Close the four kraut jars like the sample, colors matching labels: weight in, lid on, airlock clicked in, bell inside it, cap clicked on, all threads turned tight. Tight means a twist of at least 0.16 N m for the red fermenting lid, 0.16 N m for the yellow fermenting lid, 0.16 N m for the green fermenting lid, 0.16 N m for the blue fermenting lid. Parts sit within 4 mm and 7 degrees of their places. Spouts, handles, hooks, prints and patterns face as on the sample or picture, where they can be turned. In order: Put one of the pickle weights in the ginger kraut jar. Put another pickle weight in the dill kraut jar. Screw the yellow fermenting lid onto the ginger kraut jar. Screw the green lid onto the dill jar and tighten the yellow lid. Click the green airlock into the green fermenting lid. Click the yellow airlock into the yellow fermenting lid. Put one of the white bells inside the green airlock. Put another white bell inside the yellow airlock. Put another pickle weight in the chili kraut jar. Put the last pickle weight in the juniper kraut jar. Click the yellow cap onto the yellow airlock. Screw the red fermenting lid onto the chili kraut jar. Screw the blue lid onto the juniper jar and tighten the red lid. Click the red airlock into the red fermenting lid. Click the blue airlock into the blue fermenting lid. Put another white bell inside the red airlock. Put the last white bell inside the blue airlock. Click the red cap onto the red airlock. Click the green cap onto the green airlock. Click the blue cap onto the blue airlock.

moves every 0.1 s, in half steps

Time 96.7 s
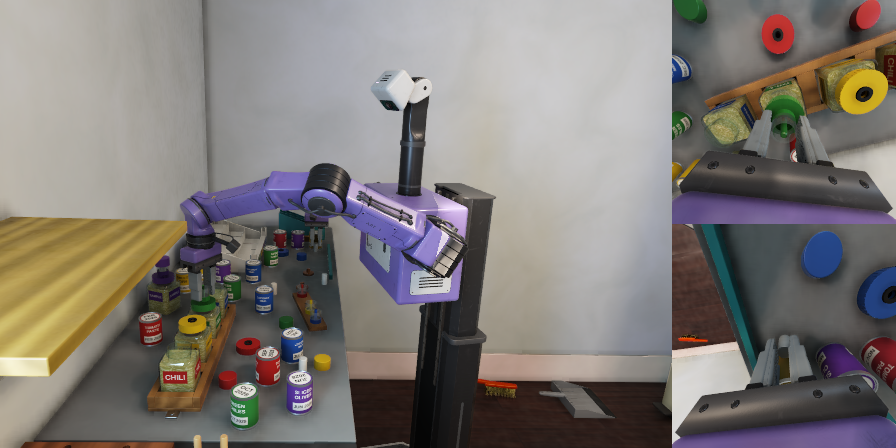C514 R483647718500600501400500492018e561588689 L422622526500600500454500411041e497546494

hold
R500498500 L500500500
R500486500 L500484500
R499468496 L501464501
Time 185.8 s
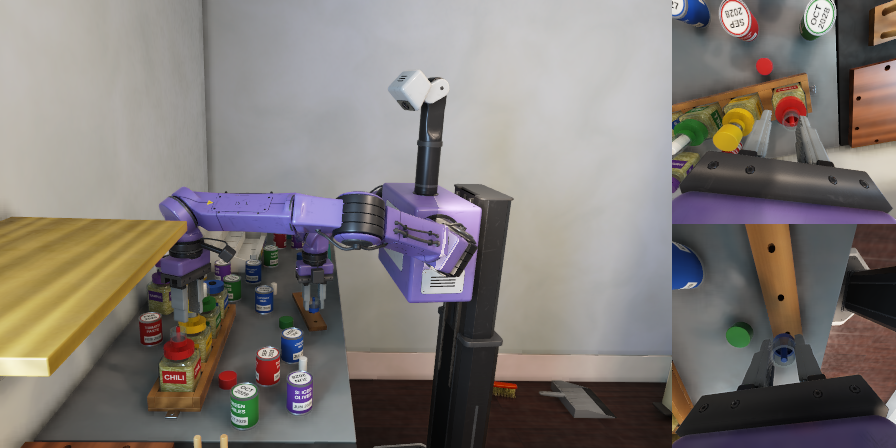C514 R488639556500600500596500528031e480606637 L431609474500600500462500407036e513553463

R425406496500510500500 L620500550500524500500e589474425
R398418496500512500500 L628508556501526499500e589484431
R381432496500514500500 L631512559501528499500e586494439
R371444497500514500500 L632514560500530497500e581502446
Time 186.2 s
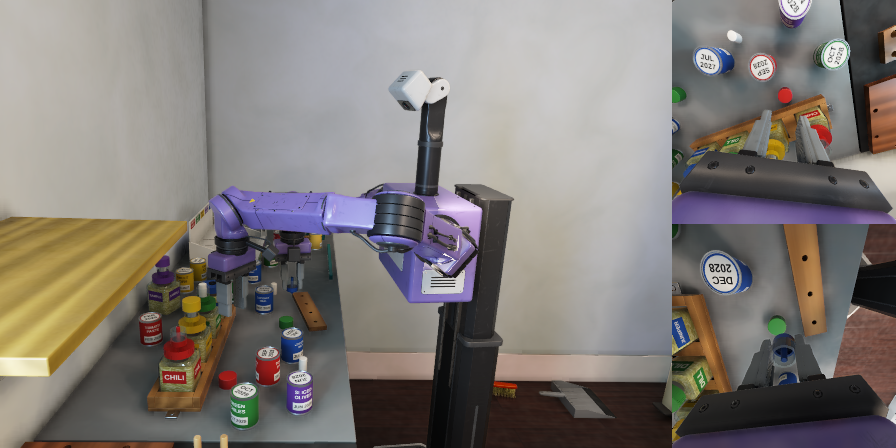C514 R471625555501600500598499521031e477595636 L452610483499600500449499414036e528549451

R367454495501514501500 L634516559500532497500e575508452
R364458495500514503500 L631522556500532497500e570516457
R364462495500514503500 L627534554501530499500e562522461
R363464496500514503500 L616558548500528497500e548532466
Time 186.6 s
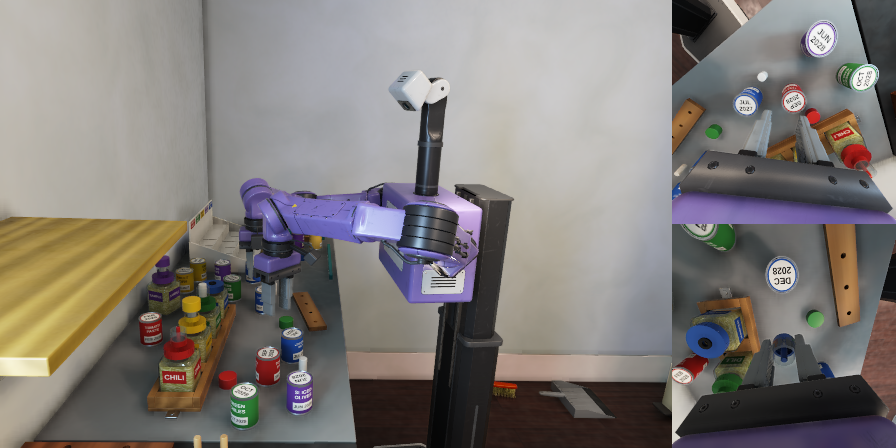C514 R448617554501600500599499513031e475586631 L474614493499600500434499425036e540551443

R363466496500514503500 L600580543500526497500e532540473
R367470495500512503500 L570602531500522497500
R376476495500512503500 L542612519501518499500
R404492496 L520598506
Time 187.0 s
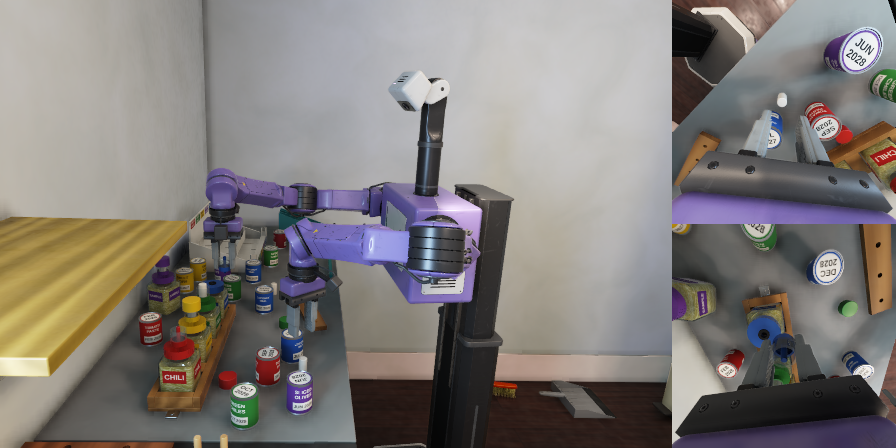C514 R426612553501600500600499506031e475578620 L485631498500600500425500434036e543558439

R434510499500506503500 L508574503
R466514502 L504542502
R486510502
hold
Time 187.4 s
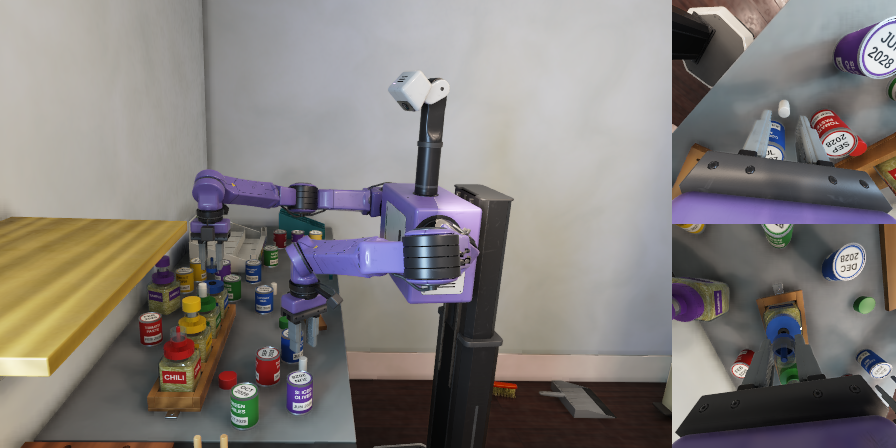C514 R420614554500600500600500504031e476576614 L486639498500600500424500435036e542561439

hold
hold
R500514497 L499510499
R500528497 L499522499
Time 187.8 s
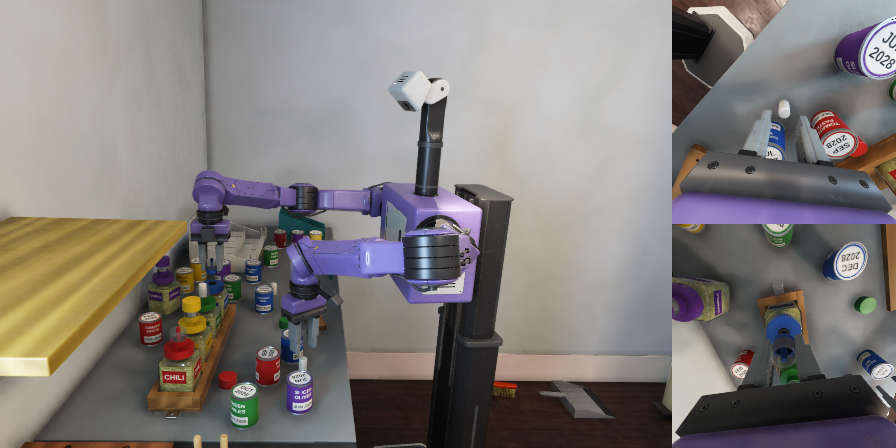C514 R420615553500600500600500504031e476577614 L486639498500600500424500435036e542561439

R499538499 L499534499
R499542499 L499540499
R500538500 L500536500
R501534501 L500528500
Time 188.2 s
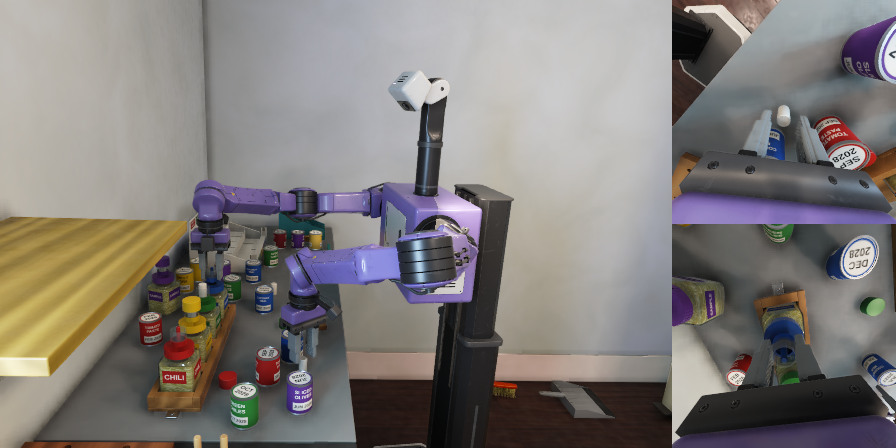C514 R420621553500600500600500504031e476580614 L486646498500600500424500435036e540562439

R500536500 L500518500
R499532499 Le499508499
R500530497
R499528499
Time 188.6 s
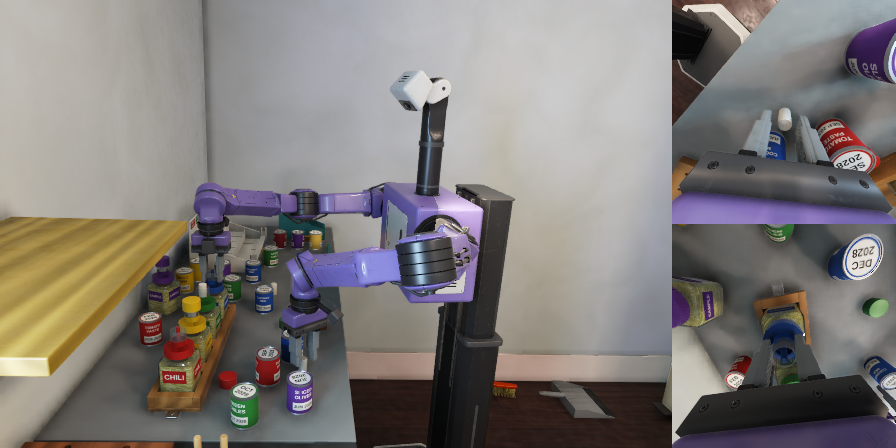C514 R420622553500600500600500504031e476582614 L487647498500600500424500435036e539563439

R499516499
R499502499
R499498499 L496500498501500499479
hold
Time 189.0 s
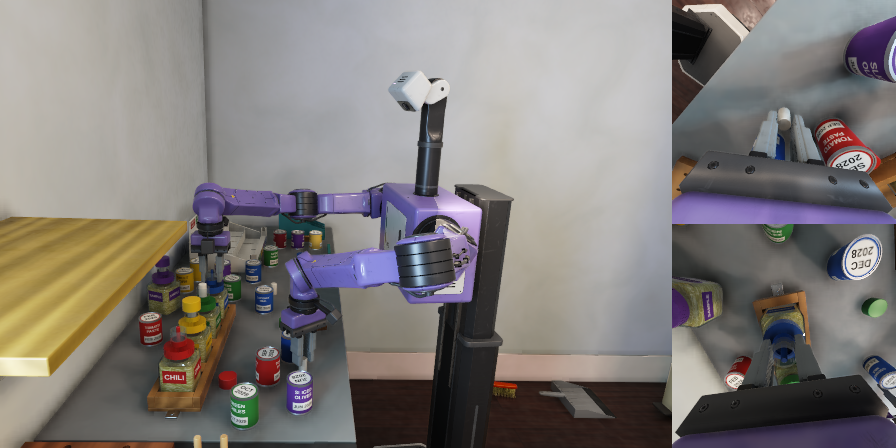C514 R420622553501600500600499504031e476581614 L486647498500600500424500435018e539564439

L500498500500500500500
hold
L500500500
L500500500500500500496
hold
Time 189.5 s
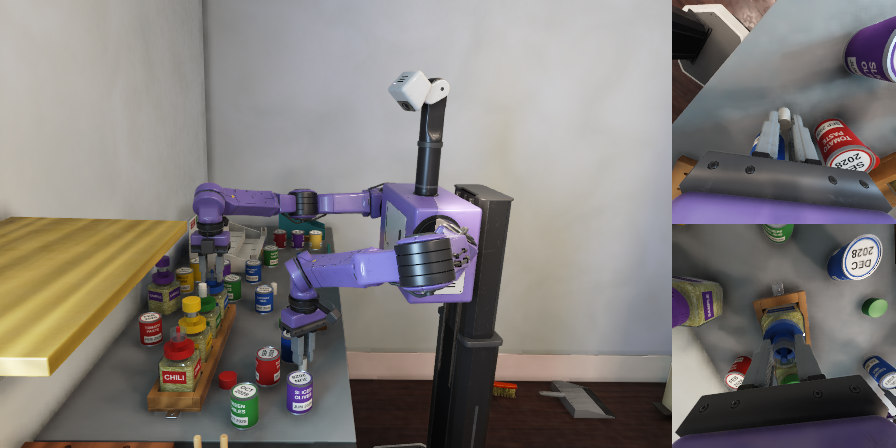C514 R420622553500600500600500504031e476581614 L486647498500600500424500435018e539564439

hold
R500500497500500500510
R500500497500500500511
R503504497
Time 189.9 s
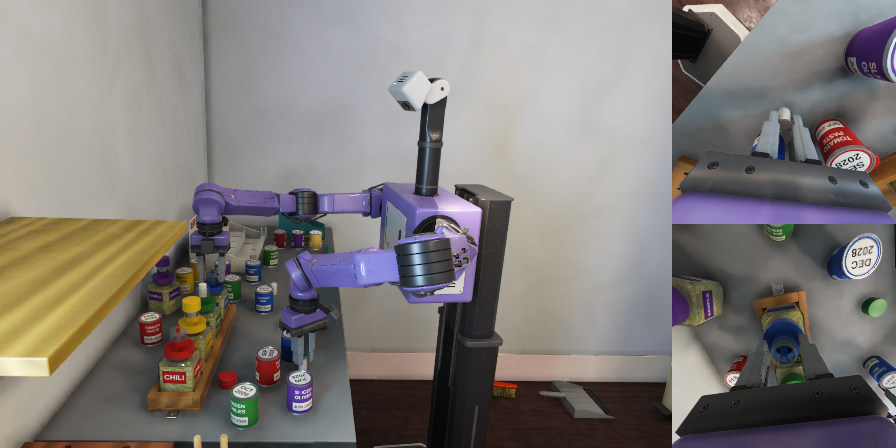C514 R420622553500600500600500504042e476581614 L486647497500600500424500435018e539564439

R501500499 L500498500
R501486501 L500486500
R500468503 L500468500
R500444503 L500438500500498500500
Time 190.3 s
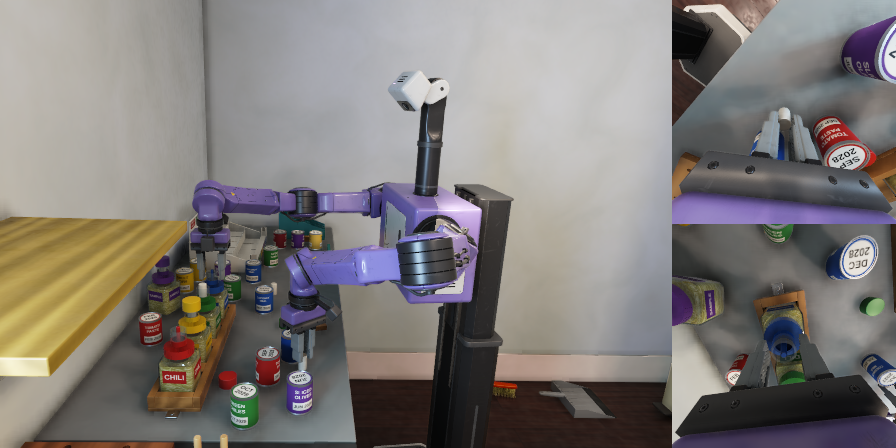C514 R420619553500600500600500504042e476580614 L486644497500600500424500434018e540563439

R501428504 L497414497500496500500e523476498
R512428519 L486392494500490500500e518470502
R524442538500500500494 L472384488499486499500
R540472567 L450386481499480499500
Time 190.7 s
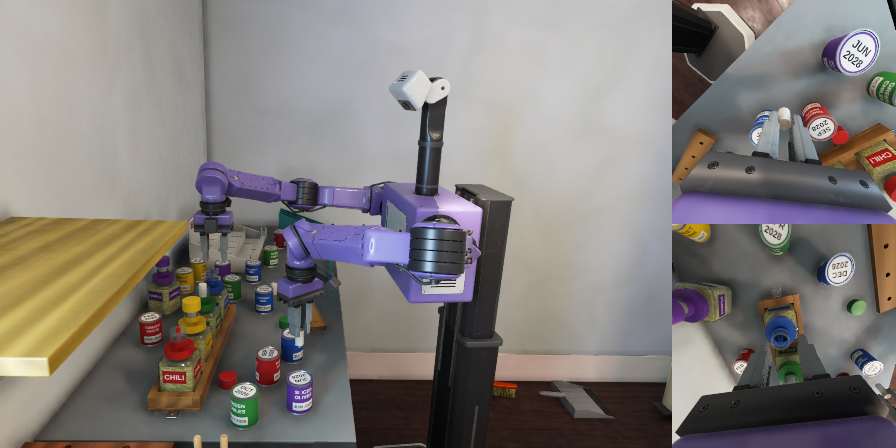C514 R422608557500600500600500504036e475574617 L483626496500600500429500430018e544558439

R552504588 L430396475499478499500
R561530601 L411412466500476500500
R565546606 L398426458500474500500e459466532
R567554604 L390442452500474500500e449474536
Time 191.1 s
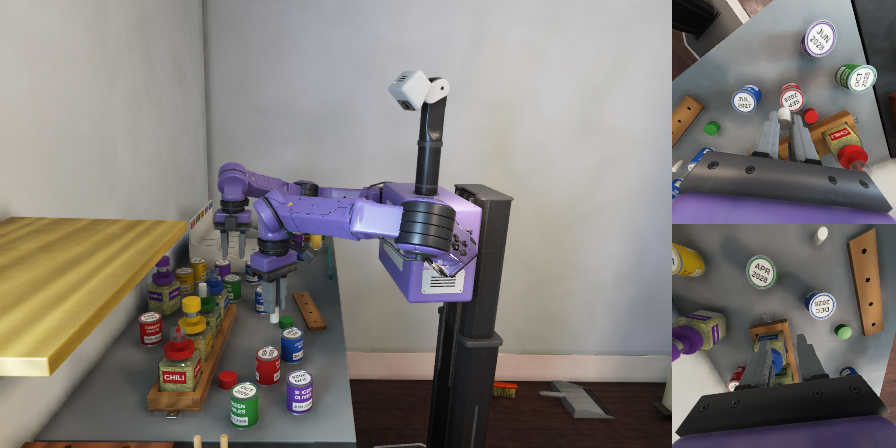C514 R432612573499600500600501504036e475579639 L468611490501600500440501420018e539550444

R566556603 L387454449500474500500e440480542
R566556603 L382462449499474501500e435484547
R566558603 L382466449499472501500e429490553
R566560603 L382468449499474501500e423498558
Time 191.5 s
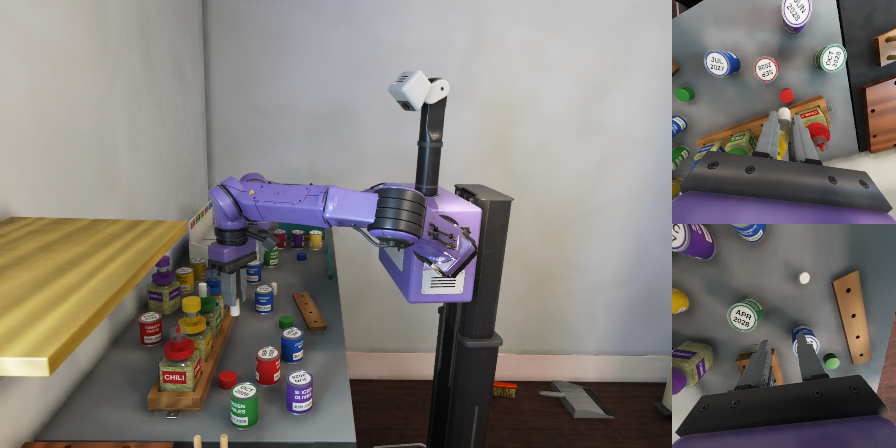C514 R443622590500600500600500504036e482587659 L448604481502600501453501412018e528547452

R564564599 L382470449499476501500
R558568588 L384474449497478503500
R550572577 L393480452497480503500
R533566554e552530550 L418496464498486504500
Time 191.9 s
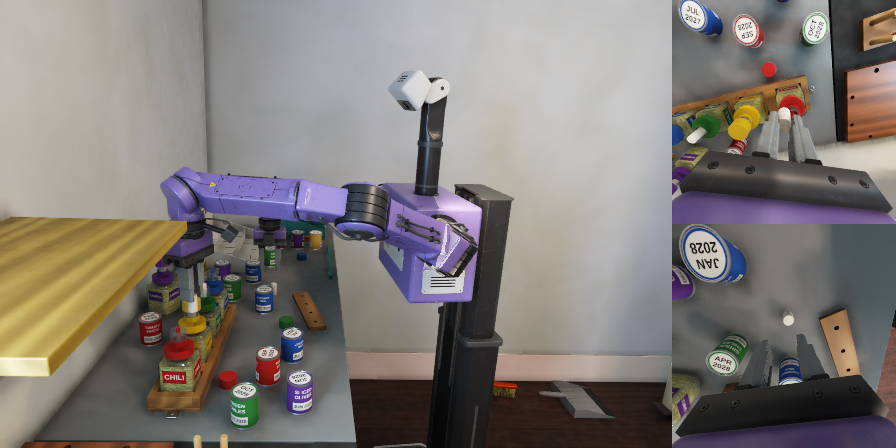C514 R453633605500600500600500504036e494593675 L429600473501600500464501407018e514549465

R521554532 L446512477500490503500
R509532513 L471516486
L489510491499498501500
hold
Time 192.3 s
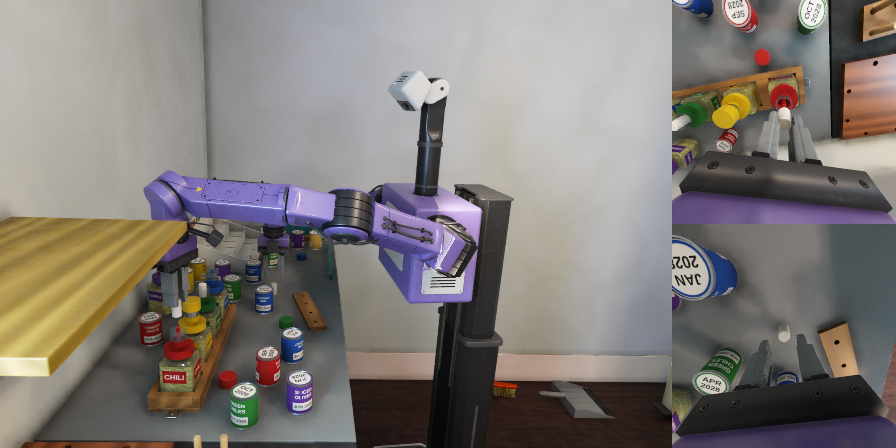C514 R454639608500600500600500504036e498596678 L424602471500600500467500406018e507553471

hold
L500500500
hold
hold
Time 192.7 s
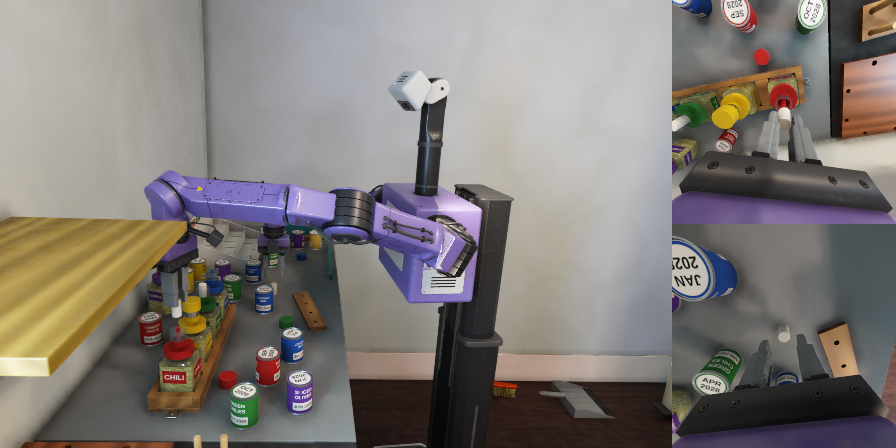C514 R454639608500600500600500504036e498596678 L424601471500600500467500406018e508553471

R500510500 L500516500
R500522500 L501530501
R501534501 L501542501
R500538500 L501546501
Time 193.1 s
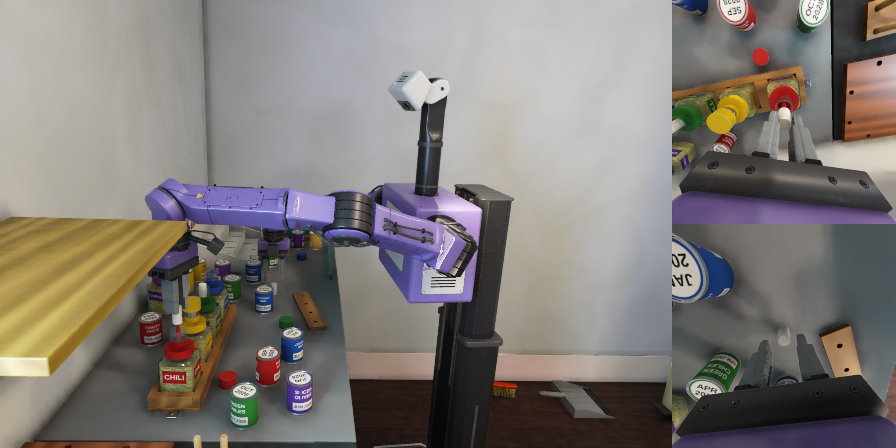C514 R454643608500600500600500504036e499597678 L424606471500600500467500406018e508554470

R500536500 L501546499
R500528500 L501544499
R500518500 L500538500
L500532500e499516490
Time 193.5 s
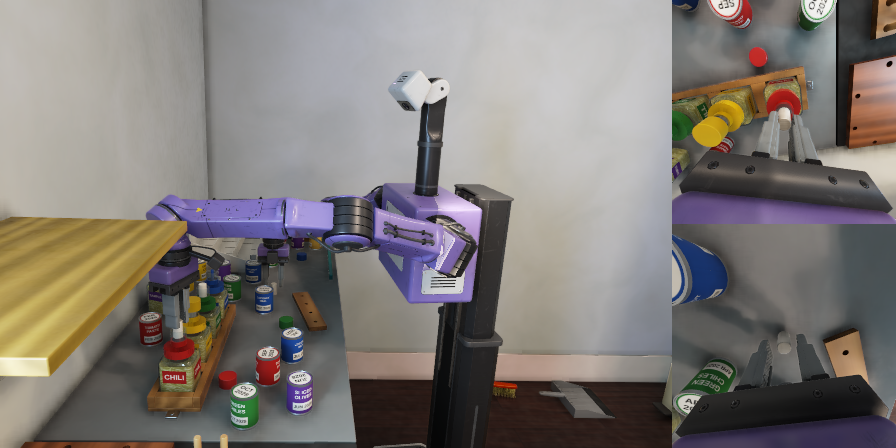C514 R454647608501600500600499504036e499599678 L424614471500600500467500406018e508556468

L500520500
hold
hold
R500498500500500500479 L501500501500500500510
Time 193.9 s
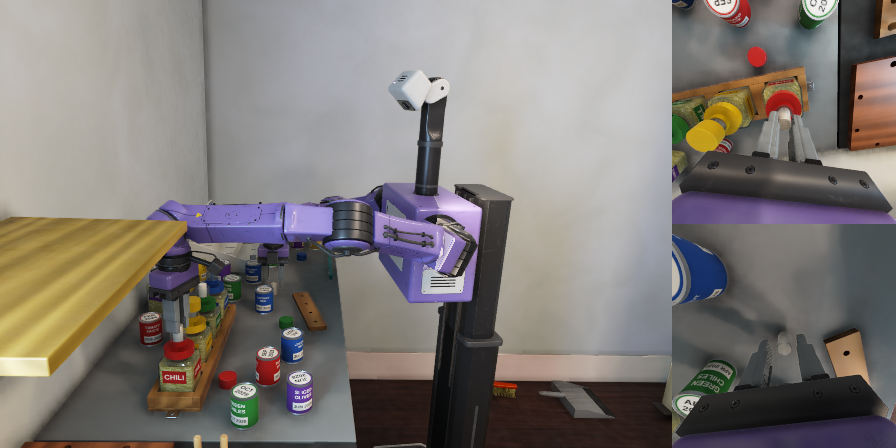C514 R454647608501600500600499504036e499599678 L424616471500600500467500406019e508557467

L501500501500500500509
hold
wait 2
R503500500500500500496
hold
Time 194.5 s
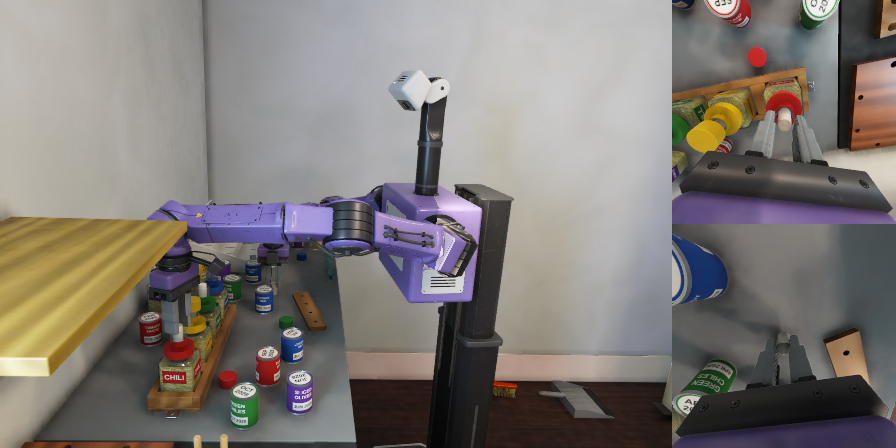C514 R454647608501600500600499504018e499599678 L424616471500600500467500406027e508557467

hold
R500500500
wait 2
R500484500 L500488500
R499466499 L500476500
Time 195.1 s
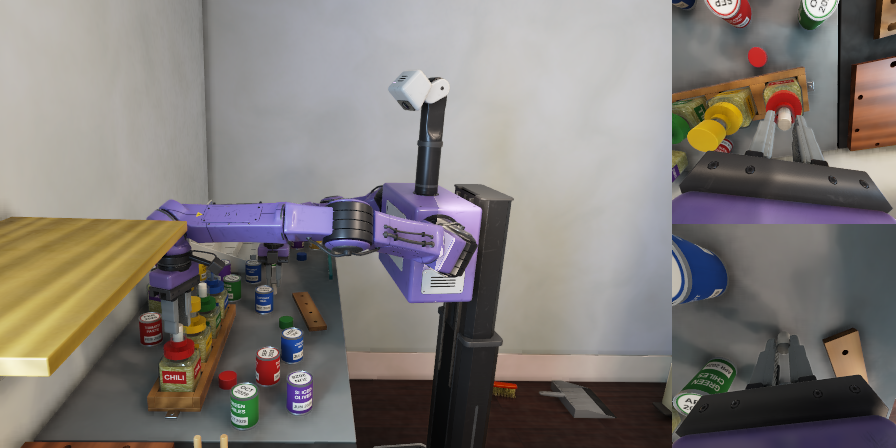C514 R454646608501600500600499504018e499599678 L424615471500600500467500406027e508557467

R495436491499502501500 L503458500500496500500
R488412481 L510448505500494500500
R476396462500504500500 L526448514500490500500
R467392444 L546458523500486500526
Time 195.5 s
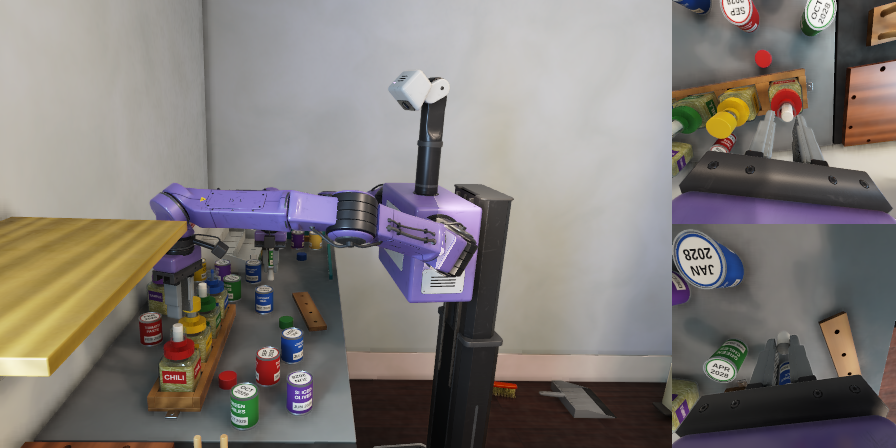C514 R452632604500600500600500502018e495594676 L426607473500600500471500404032e509553467

R456400426500504500500 L568482532500480500500
R448410412500504500500 L582508538501476499500e566468447
R441422404500504500500 L586538540501472499500e563482447
R437432397501504501500 L579562538501472499500e550496454
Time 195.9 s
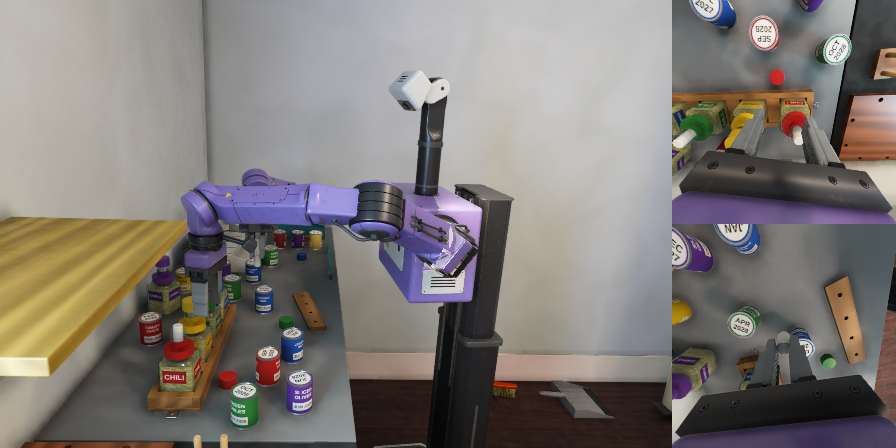C514 R443616589501600500600499500018e484586661 L439608479499600500485500401053e520547459

R435440394500504503500 L561584531501472499500e532508464
R433444393500506503500 L544598521501474499500e515518475
R432446391 L528606512501480499500e499528484
R432448391499504501500 L514608506501486499500e489534491
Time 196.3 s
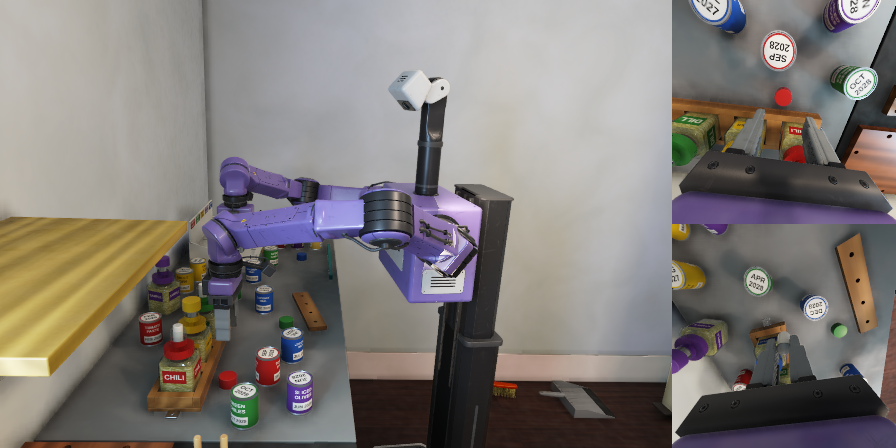C514 R431606571501600501600499497018e476577641 L447625482500600500499500400053e524549454

R435452394499504501500 L506604503e482538495
R440460403 L501592501500496500500e482534498
R452480425 L501570501
R469500449500502503500 L501548501
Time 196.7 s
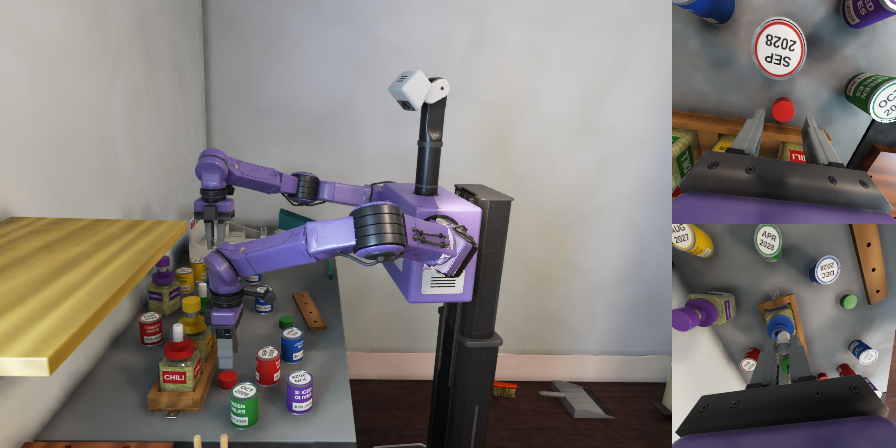C514 R422600555501600500600499496018e476569617 L447640482501600500502500400053e520555454

R483508475 L501526501
R492508491
hold
hold
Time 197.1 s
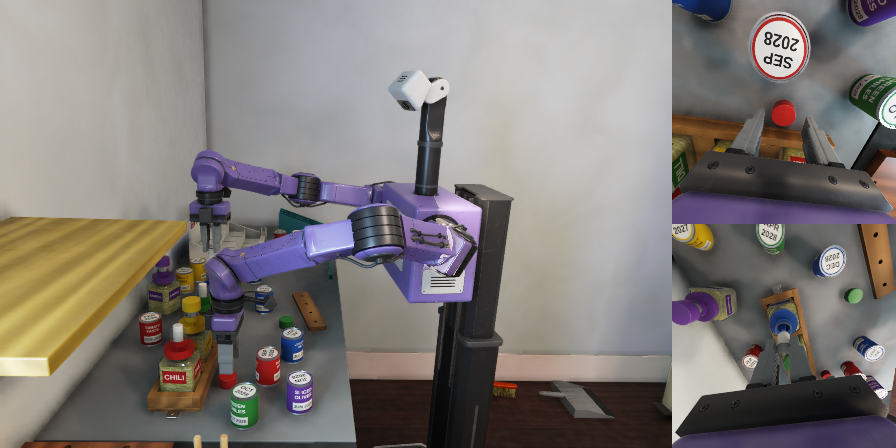C514 R420602554500600500600500495018e477568611 L447642482500600500502500400053e520556454

hold
R499514499 L501512499
R499530499 L501526499
R499542499 L503544500
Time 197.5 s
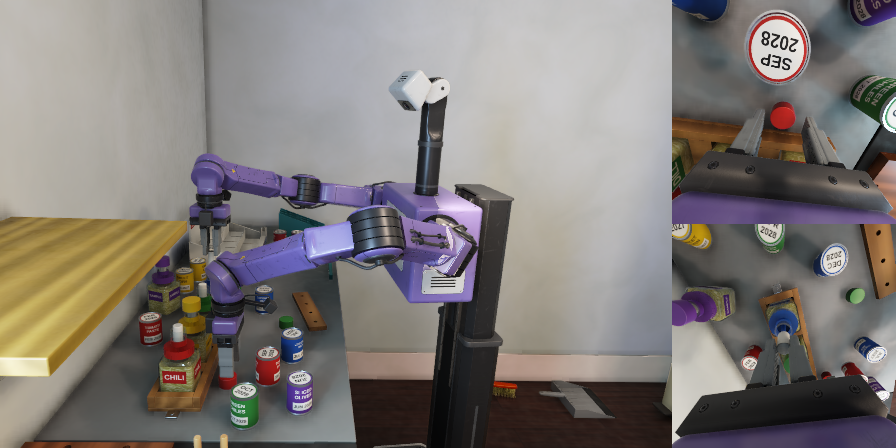C514 R420604553500600500600500495018e477569611 L447645482500600500502500400053e519557454

R499546499 L500552500
R500546500 L500548500
R500542500 L500538500e492522500
R501538501
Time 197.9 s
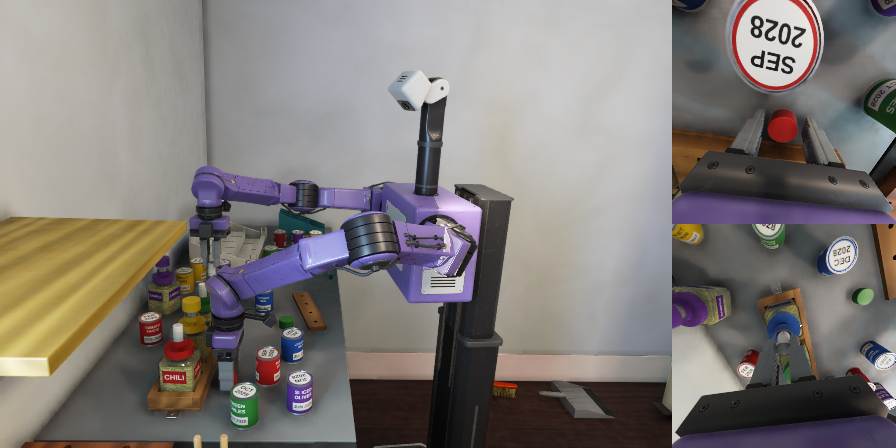C514 R420612553500600500600500495018e476574613 L447653482500600500501500400053e517560454

R500532500
R500520500
R500510500
hold
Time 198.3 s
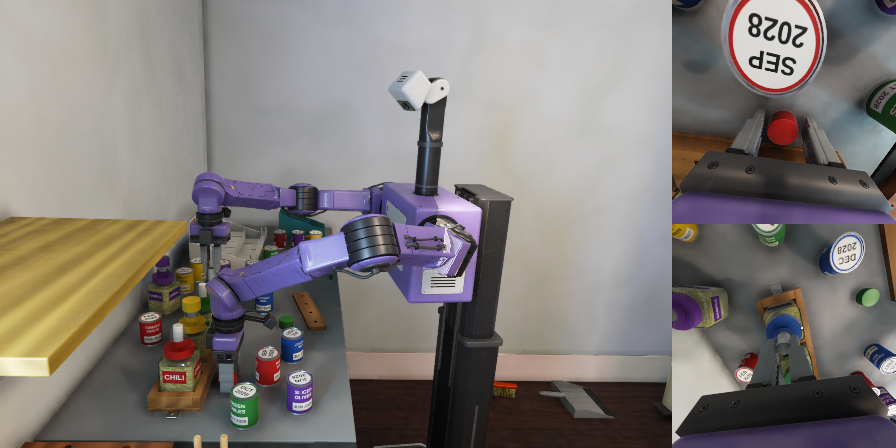C514 R420616553500600500600500495018e476577613 L447653482500600500502500400053e517561454

R501500501499500501510 L500500500500500500475
R501500501499500501509
hold
R500500500
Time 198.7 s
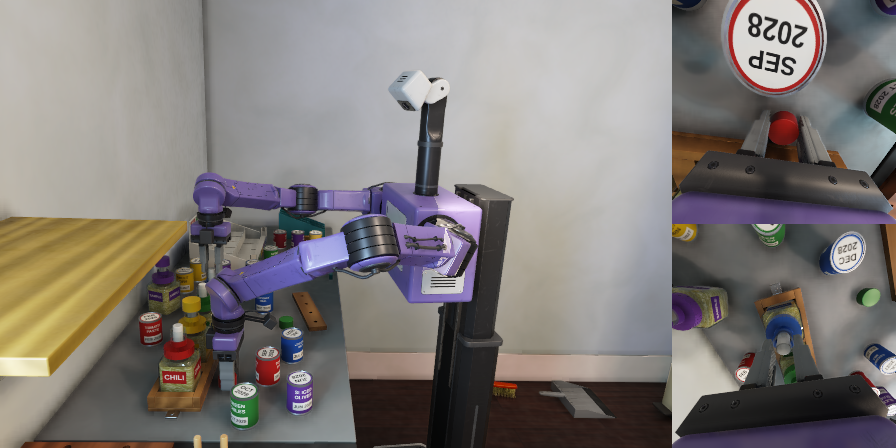C514 R420616553500600500600500495027e476577614 L447653482500600500502500400039e517561454

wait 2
R500488500 L500488500
R500478500 L500470500
R501462504 L500444500
R507456513 L501422501
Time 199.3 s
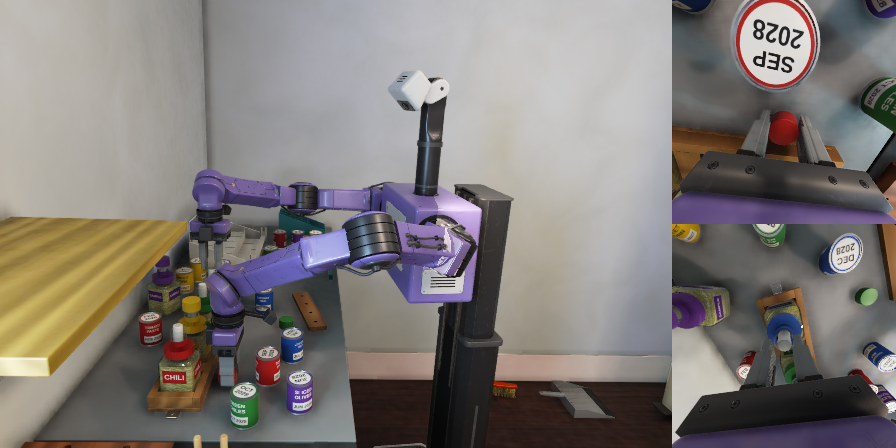C514 R420613553500600500600500495027e476576614 L447649482500600500502500400039e518559454

R517456536 L501398501e524460497
R529466561 L501384501e526458498
R538480582 L497376500e524456502
R542490595500500497500 L492376497e518458508
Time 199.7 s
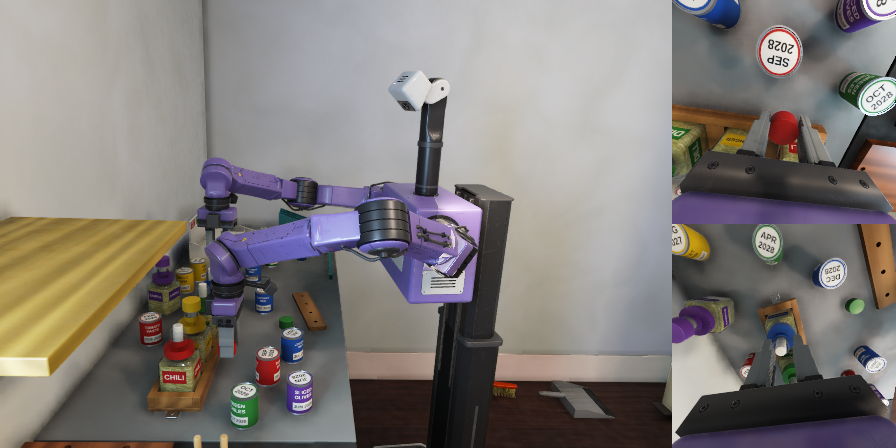C514 R424606561499600500600501495027e475574625 L447631482500600500502500400039e523552453

R546496599 L479378489e506462516
R547500601e513522611 L464386482e493468525
R545502592 L443400471e472480537
R538502582 L426420462e453496549
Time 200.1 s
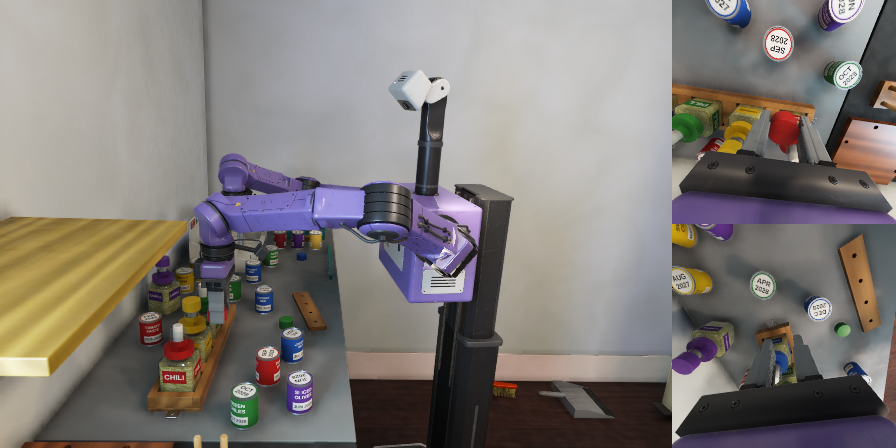C514 R431606578500600499600500495027e477577644 L442611479500600500502500400039e522546457

R529502563 L414446457e438514557
R521502546 L412472456
R512500524 L432498465
R507500510 L456516476
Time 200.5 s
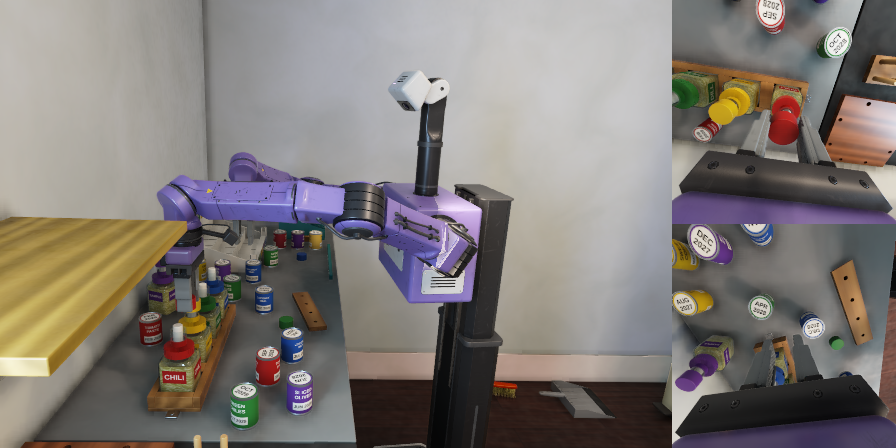C514 R435606587500600500600500495027e479579653 L428604473501600501501501400039e511550467

L479518486
hold
L499504499
hold
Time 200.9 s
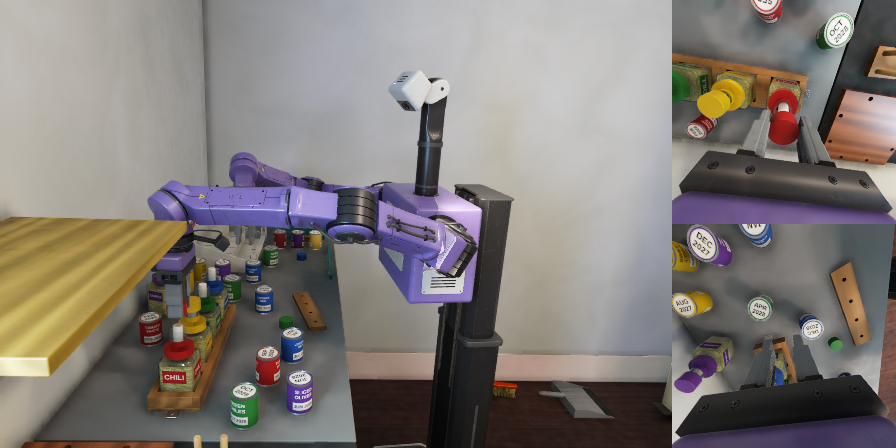C514 R436606587500600500600500495027e479579653 L425606471500600500502500400039e509552469

hold
L501516501
L501532501
L501544501
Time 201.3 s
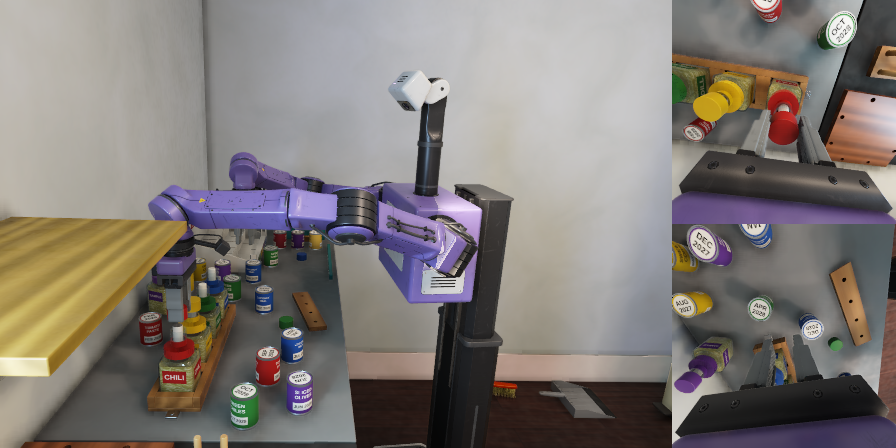C514 R436606587500600500600500495027e479579653 L425609471500600500501500400039e509552468

L501548501
L501544501
L501538501
L500532500
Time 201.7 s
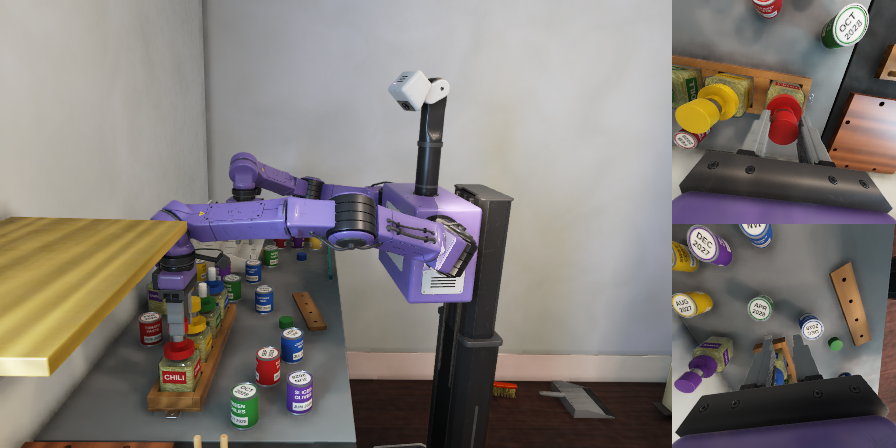C514 R436606587500600500600500495027e479579653 L425616471500600500502500400039e509554467

L500530500
L500528500
L500526500
L500512500
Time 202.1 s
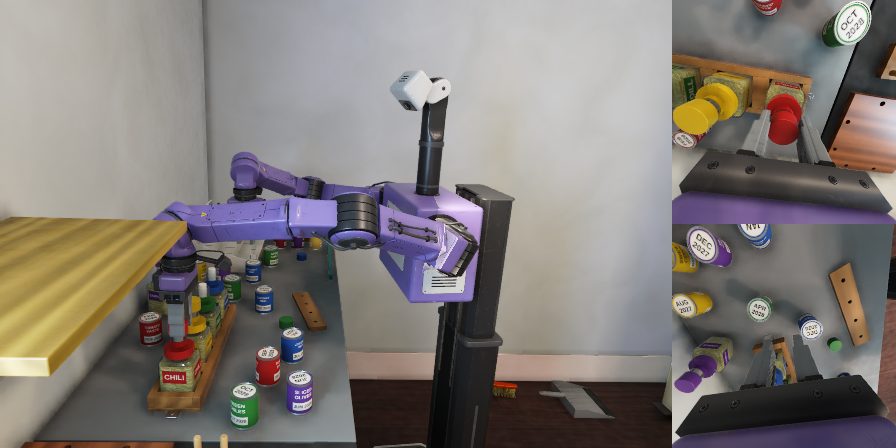C514 R436606587500600500600500495027e479579653 L425616471499600500502500400039e509554467

L500498500
L500496500
hold
hold
hold
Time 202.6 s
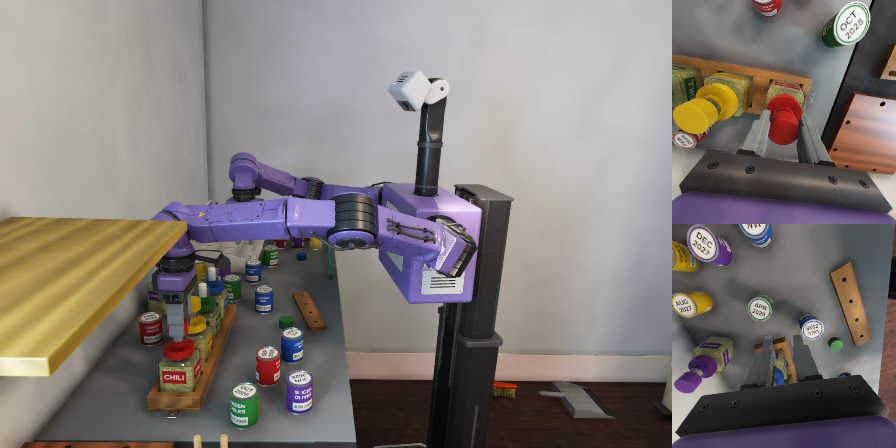C514 R436606587501600500600499495027e479579653 L425616471500600500502500400039e509554467

L501498501500500500510e499506496
L500500500500500500512
L500502500
R501500504500500500530 L500500500
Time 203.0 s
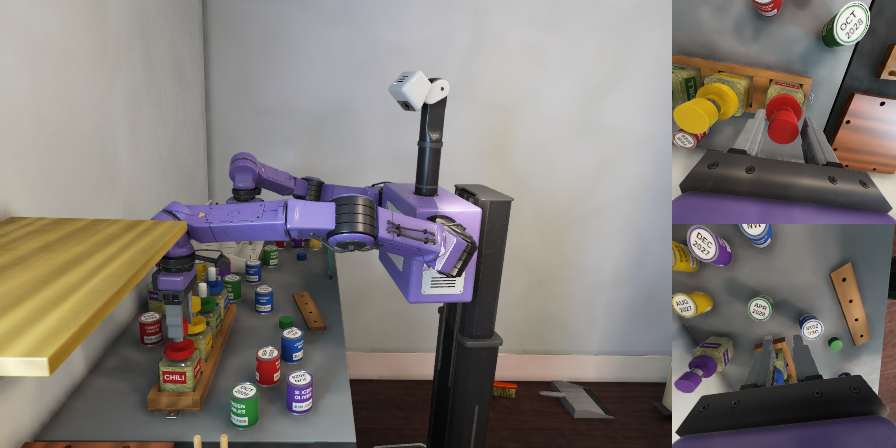C514 R436606587500600500600500495027e479579653 L425616471500600500502500400051e509555467

R504504516 L501486501
R510510534500502500500 L503466503
R520516563500504500500 L505444506
R529524590500506500500 L508430514
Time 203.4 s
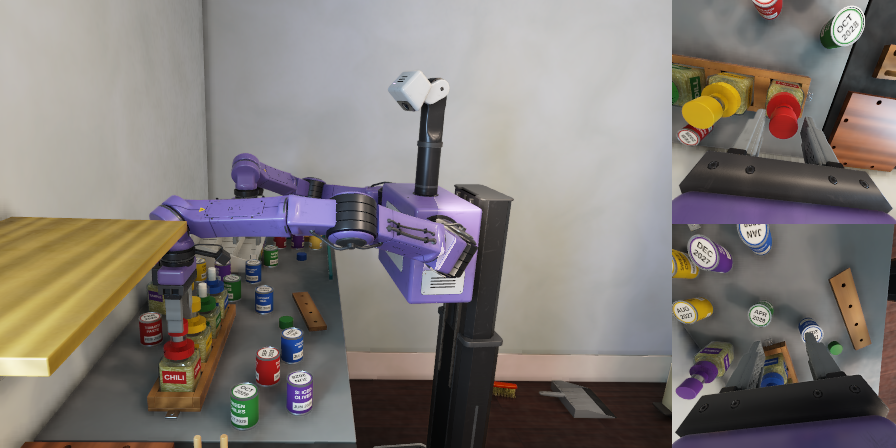C514 R437607592500600500600500494057e481580658 L425612471500600500502500400051e509553467

R537530616500510500500 L521438540
R542536630500512500500 L538460571500500500506
R544536639500512500500 L556492601e535460484
R547538642500512500500 L566518618e532466484
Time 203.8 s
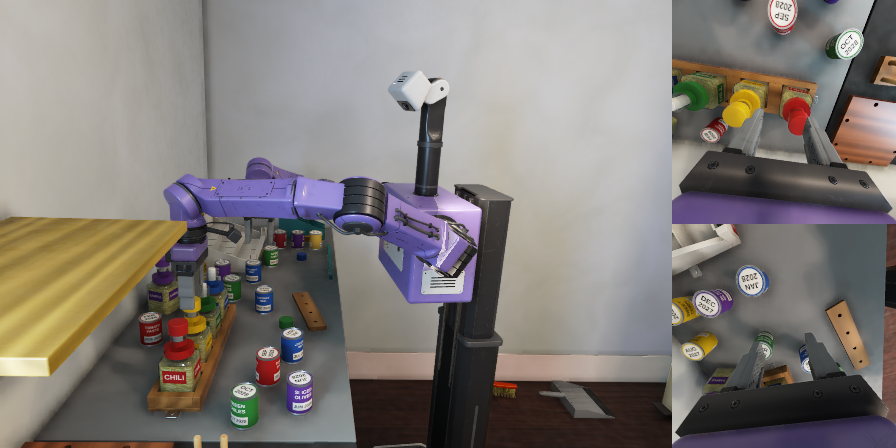C514 R444613613500600499599500488057e493584676 L431604481500600500502500400057e514546467

R547538642501514499500 L570536629e523474492
R546538643501514499500 L570546631e514476503
R544538642501516499500 L572552633e507480513
R544538642501516499500 L572552633e498482521
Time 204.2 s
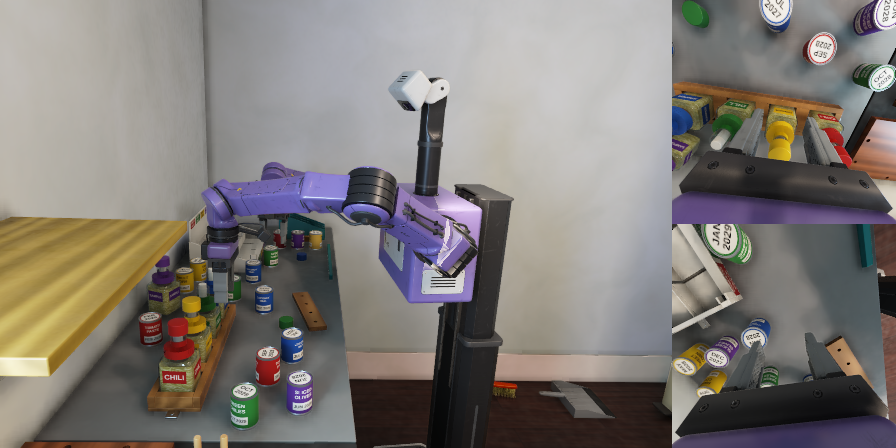C514 R451620637500600499598500480057e513584691 L442611503500600499502499400057e517542467

R546538640501516499500 L573552631e490482531
R546536640501514499500 L573552631e483484540
R546536640500514500500 L572552630e478486550
R544538642500514500500 L572554630e474488557
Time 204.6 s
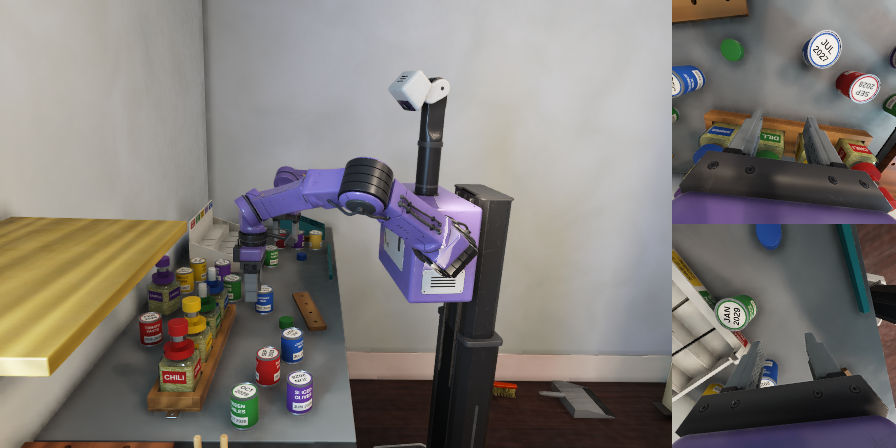C514 R459626661500600499596500471057e534576698 L455620526500600499502499400057e515539473

R544540642500514500500 L570558629e469494567
R544542639500512500500 L568566623e465500574
R541550623503510500500 L557576605e463512572
R534556602503510500500 L545582584e464520564
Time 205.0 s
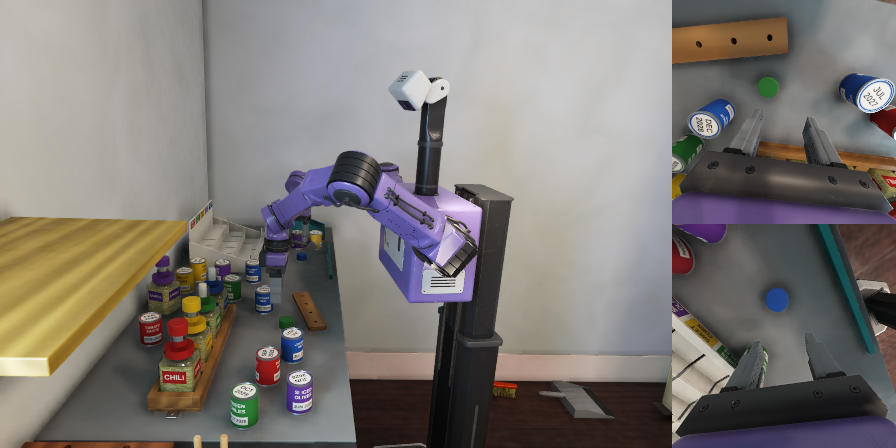C514 R467634684500600499593500464057e549570699 L466631546500600499502499400057e509538485

R522556567 L528574553
R513546537500504500500 L515560527
R505530514500502500500 L507536510
hold
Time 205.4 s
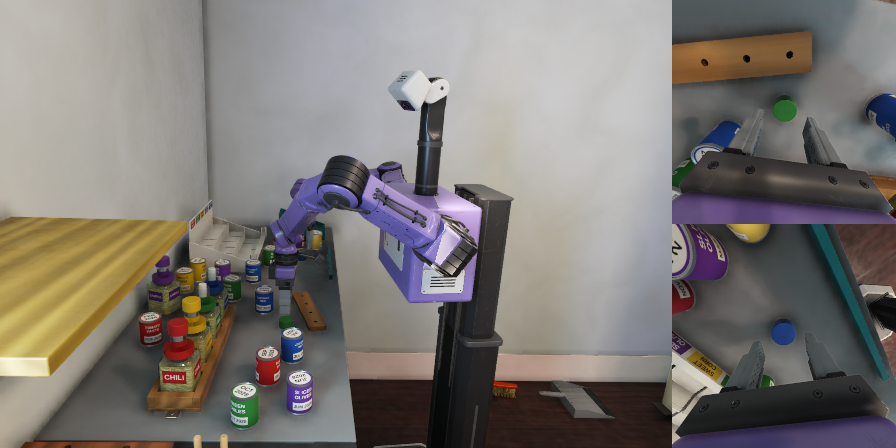C514 R470642693500600499592500461057e552569699 L470642553500600500502500400057e505541492

L500504500
hold
hold
hold
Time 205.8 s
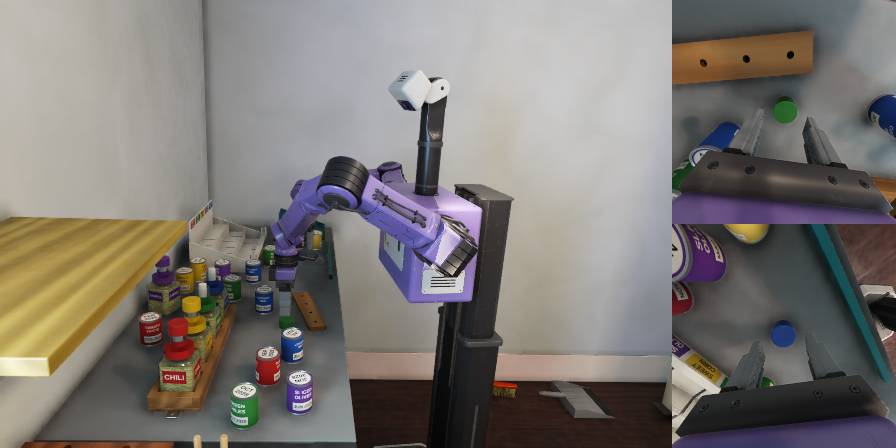C514 R470643693500600500592500461057e552569699 L470642554500600500502500400057e505542492

R499512501 L501514499
R500524503 L503528497
R500542503 L503544497
R500550503 L500552497e483528508
